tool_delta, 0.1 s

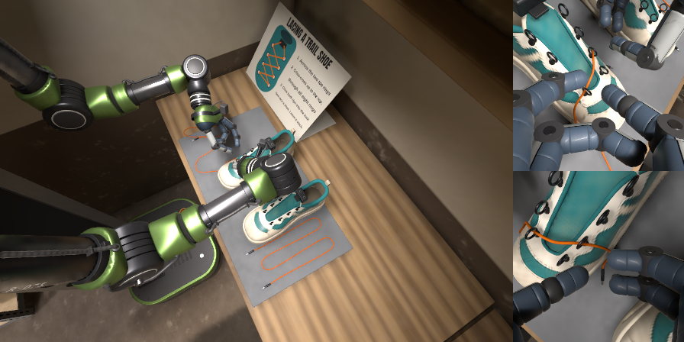R -5 691 310, 3 93 36, 97 6 -24, 15, tips 0 -16 129, 12 15 131, -12 15 131. L -79 646 374, 55 69 -47, -44 -24 -86, 0, tips 0 11 145, 12 -18 146, -12 21 97. Base. Camera 800, 0 91 41, 100 0 0

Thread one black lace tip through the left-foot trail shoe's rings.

R499501509509518493499t500500500i500500500m500500500 L500500500t500500500i500500500m500500500 B500500500
